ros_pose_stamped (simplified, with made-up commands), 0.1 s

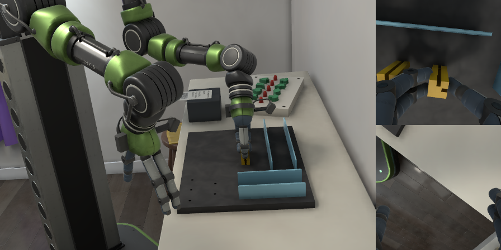R 666 -124 174, 0 0 -100, 100 0 0, 126, tips 0 -75 146, 12 74 147, -12 74 147. L 549 248 61, 0 0 -100, 74 -68 -1, 15, tips 0 16 144, 12 -16 146, -12 -16 147. Base. Camera 1334 -499 656, -73 53 -42, 63 77 -11
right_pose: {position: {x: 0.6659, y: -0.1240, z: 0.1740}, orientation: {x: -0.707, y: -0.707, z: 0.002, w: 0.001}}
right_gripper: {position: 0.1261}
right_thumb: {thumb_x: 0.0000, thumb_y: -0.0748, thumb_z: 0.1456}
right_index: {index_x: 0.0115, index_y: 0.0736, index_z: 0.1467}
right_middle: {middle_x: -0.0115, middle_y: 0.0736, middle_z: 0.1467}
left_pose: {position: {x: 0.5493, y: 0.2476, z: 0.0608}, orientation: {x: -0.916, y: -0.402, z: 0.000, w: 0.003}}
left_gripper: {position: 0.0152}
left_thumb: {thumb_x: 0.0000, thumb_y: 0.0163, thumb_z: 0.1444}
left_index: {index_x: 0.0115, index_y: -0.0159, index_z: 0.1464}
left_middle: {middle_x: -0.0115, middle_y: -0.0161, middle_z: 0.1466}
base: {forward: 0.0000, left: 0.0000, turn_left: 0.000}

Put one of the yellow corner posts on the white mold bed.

right_pose: {position: {x: 0.6657, y: -0.1240, z: 0.1742}, orientation: {x: -0.707, y: -0.707, z: 0.002, w: 0.001}}
left_pose: {position: {x: 0.5490, y: 0.2480, z: 0.0769}, orientation: {x: -0.917, y: -0.398, z: -0.005, w: 0.000}}
left_gripper: {position: 0.0003}
left_thumb: {thumb_x: 0.0000, thumb_y: -0.0072, thumb_z: 0.1324}
left_index: {index_x: 0.0115, index_y: 0.0044, index_z: 0.1377}
left_middle: {middle_x: -0.0115, middle_y: 0.0054, middle_z: 0.1371}
